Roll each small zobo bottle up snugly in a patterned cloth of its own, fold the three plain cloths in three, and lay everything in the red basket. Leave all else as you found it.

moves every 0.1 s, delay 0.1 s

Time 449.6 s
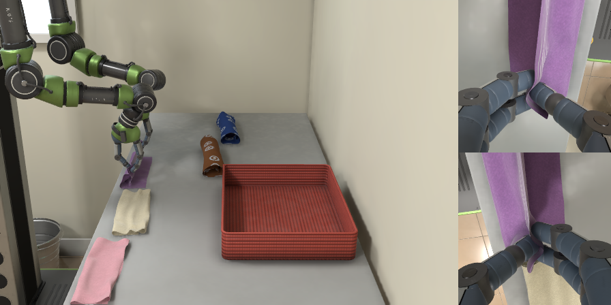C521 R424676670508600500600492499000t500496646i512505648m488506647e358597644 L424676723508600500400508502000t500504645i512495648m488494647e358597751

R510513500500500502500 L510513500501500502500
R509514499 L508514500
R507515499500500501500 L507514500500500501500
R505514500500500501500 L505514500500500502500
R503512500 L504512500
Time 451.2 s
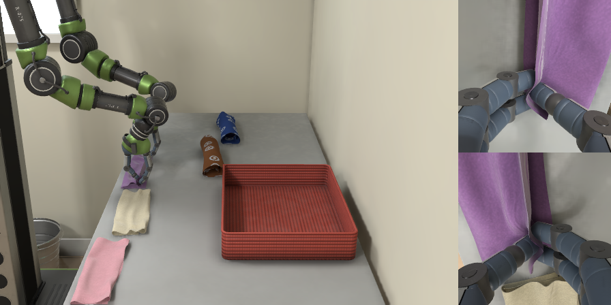C521 R430686670504600500600496499000t500496646i512505648m488506647e369595647 L430685723504600500400504502000t500504645i512495647m488494647e370595747

R506500500m500506500 L506500500t500510501i500492499
R505500500t500489501i500510500m500509500 L505500500t500511501i500490500m500491500
R505499500t500492500i500508500m500507500 L505499500i500492500m500493500
R505499500t500495500 L505499500i500495501
R506499500t500495500i500505500m500505500 L505499500t500504500i500495500m500495500
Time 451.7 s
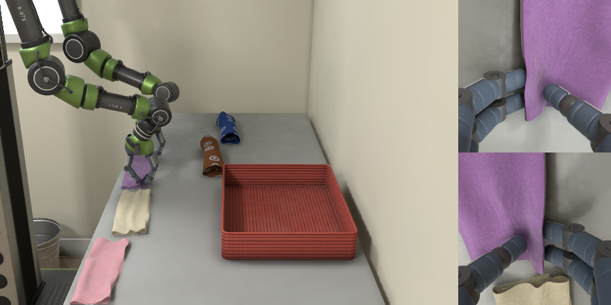C521 R432686669504600500600496499012t500485645i512514646m488514646e372595648 L432686723504600500400504502013t500516645i512486646m488486646e373594746

R506499500m500504500 L506500500i500497500
R506500500t500495500i500505500m500505500 L506500500t500505500i500495500m500495500
R506500500t500497500 L506499500
R506499500t500495500i500505500m500505500 L506499500t500505500i500495500m500495500
R506499500t500497500 L506499500
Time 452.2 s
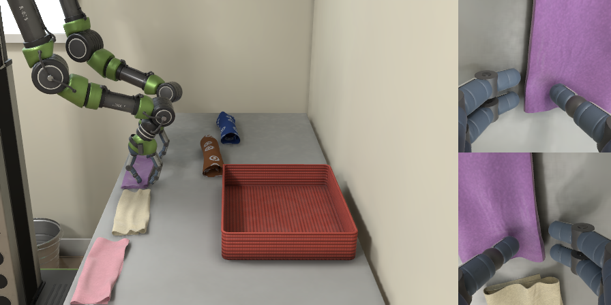C521 R435686669504600500600496499027t500477645i512522646m488521646e374594648 L435686723504600500400504502027t500523645i512478646m488479647e375594746

R506499500t500495500i500505500m500505500 L506500500t500505500i500495500m500495500
R506500500 L507499500
R507500500t500495500i500505500m500505500 L507499500t500505500i500495500m500495500
R507500500 L507499500
R507499500t500495500i500505500m500505500 L507500500t500505500i500495500m500495500
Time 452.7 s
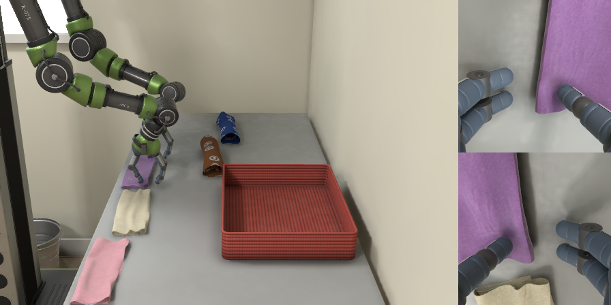C521 R438686669504600500600496499039t500471645i512528646m488527646e377594649 L438686723504600500400504502039t500529645i512472646m488473647e378593745

R507499500t500497500 L507500499t500503500
R507499500t500495500i500505500m500505500 L507500500t500505500i500495500m500495500
R507499500 L507499500
R506499500 L506499500
Rt500499500 Lt500501500
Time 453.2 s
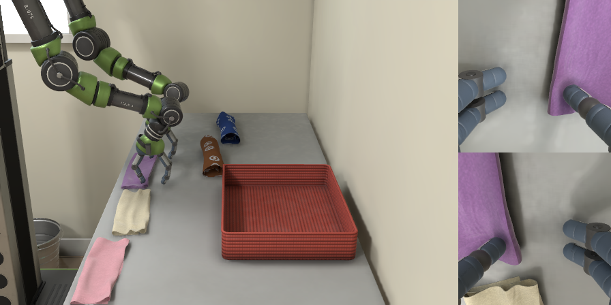C521 R441686669504600500600496499052t500465645i512534646m488534646e381592650 L441686723504600500400504502052t500535645i512466646m488466647e382592744

hold
hold
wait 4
R498499500 L498499500
hold
hold
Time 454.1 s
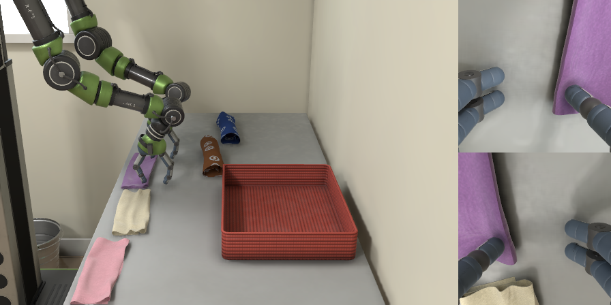C521 R442686669504600500600496499053t500464645i512535646m488535646e382592650 L442686723504600500400504502053t500536645i512465646m488466647e383591744

hold
hold
R499494500 L499494500
R497488500t500498500i500503500m500503500 L497488500t500502500i500497500m500497500
R489482500500500499500 L489482500500500499500
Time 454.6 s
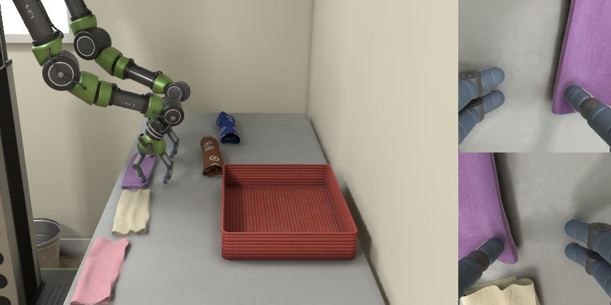C521 R442685669504600500600496499054t500464645i512535646m488535646e381592650 L442685723504600500400504502054t500536645i512465646m488465647e383591744

R479480500500500497500t500496500i500504500m500504500 L478480501500500497500t500504500i500496500m500496500
R468482501500500494500i500503500m500503500 L467483501500500494500m500497500
R460487501500500492500t500496500i500504500m500504500 L460487501500500492500t500504500i500496500m500496500
R457491501500500490500t500497500 L457492501500500490500t500503500
R456494501500500489500t500496500i500504500m500504500 L457494501500500489500t500504500i500496500m500496500
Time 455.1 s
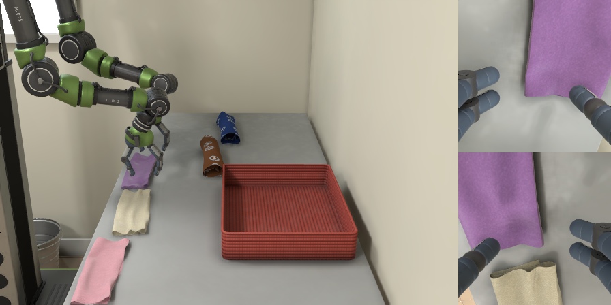C521 R432679670510599500599490499063t500459645i512540646m488540646e367596647 L432679723510599500401510502063t500541645i512460646m488460647e368595748

R458497501500500488500t500496500i500504500m500504500 L458497501499500488500t500504500i500496500m500496500
R461498500499500487500t500496500i500504500m500504500 L461498501499500487500t500504500i500496500m500496500
R467501500500500486500i500503500m500503500 L467501501499500486500m500497500
R474504500500500486500t500497500i500503500m500503500 L474504501500500486500t500503500i500497500m500497500
R480509500500500486500 L479509501500500486500
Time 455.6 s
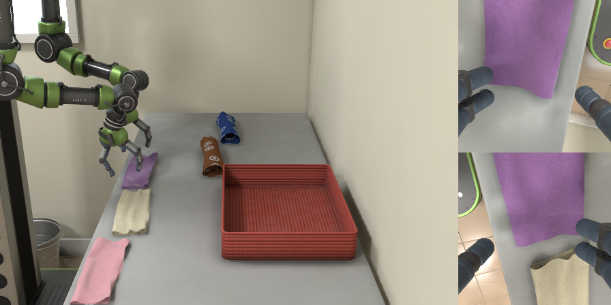C521 R417678670527596500596473499073t500454645i512544646m488544646e344597639 L418678723527596500404527502073t500546645i512456646m488456647e345597756

R484514500500500486500t500497500i500503500m500503500 L484514500499500485500t500503500i500497500m500497500
R487519500500500485500t500498500 L487519501499500485500t500502500
R489522500500500485500 L490522501499500486500i500498500m500498500
R492520500500500487500 L492520500499500488500
R495516500500500490500 L495516500500500490500
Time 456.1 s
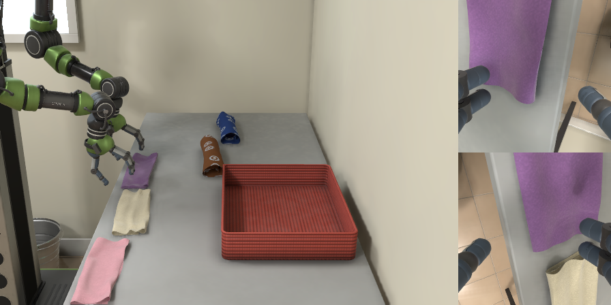C521 R412684670546589499589454499079t500451645i512547646m488547646e333594632 L412684723545589499411545501079t500548645i512453646m488453647e334595763

R498510500 L497510500
hold
hold
L500501500
R499500500
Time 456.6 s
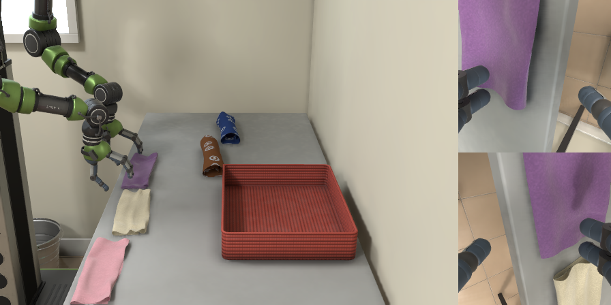C521 R412688670552586499586448499079t500451645i512547646m488547646e332594629 L412687723552586500414552501079t500549645i512452646m488452647e332594766

L500500500
R499501500 L499501500
R499503500500500499500 L499503500500500499500
R499506500500500498500 L498506500500500498500
R499509500500500497500 L498508500500500497500
R498510500 L497510501
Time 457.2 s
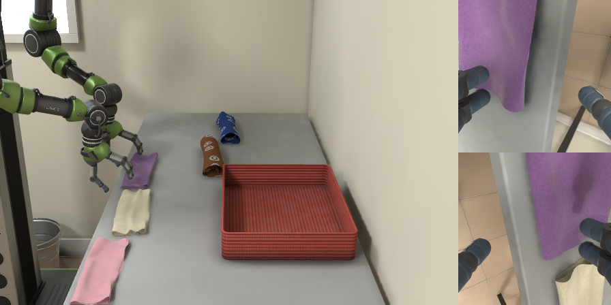C521 R412689670553585499585447499079t500451645i512547646m488547646e332594629 L411689723553585500415553501079t500549645i512452646m488452647e333594766

R498511500500500498500 L497510500500500498500
R499510500 L498511500
R499511500 L499511500
R500510501 L499510500
R500509500 L499509500
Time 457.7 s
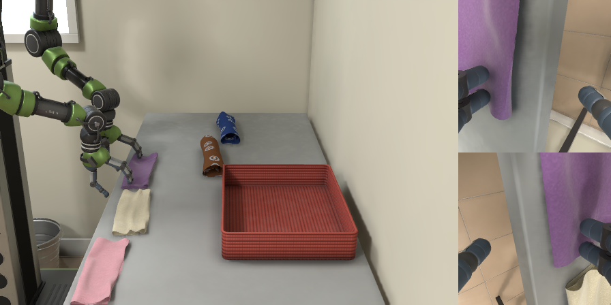C521 R411693670554584499584446499079t500451645i512547646m488547646e333594629 L411693723554584500416554501079t500549645i512452646m488452647e333594766

R499506500500500499500t500501500i500499500m500499500 L499507500500500499500t500499500i500501500m500501500
R497504500500500498500 L498504500499500498500
R496502500500500497500t500503500i500498500m500498500 L497502500499500497500t500497500i500502500m500502500
R495501500500500496500t500511500i500492500m500491500 L495501501500500496500t500489500i500509500m500509500
R494500500500500495500t500505500i500495500m500495500 L494500501500500495500t500495500i500505500m500505500
